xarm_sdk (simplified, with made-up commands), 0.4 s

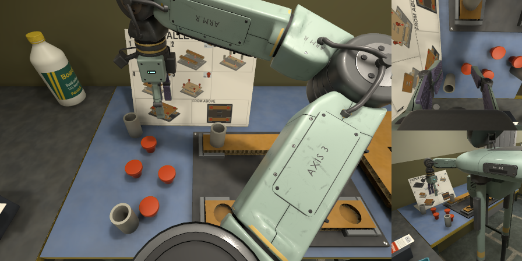R 627 91 157, 0 0 -100, -100 -1 0, 61. Base. Head 0 49. Camera 234 0 495, 66 0 -75, 0 -100 0
arm.set_servo_cartesian([627.3, 91.1, 156.7, 179.9, -0.2, -89.4])
arm.set_gripper_position(432)
base.move(0.0, 0.0, 0.0)
head.move(0.0, 48.7)

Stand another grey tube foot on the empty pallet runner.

arm.set_servo_cartesian([648.7, 178.6, 136.3, 180.2, 0.1, -89.4])
head.move(0.1, 48.7)
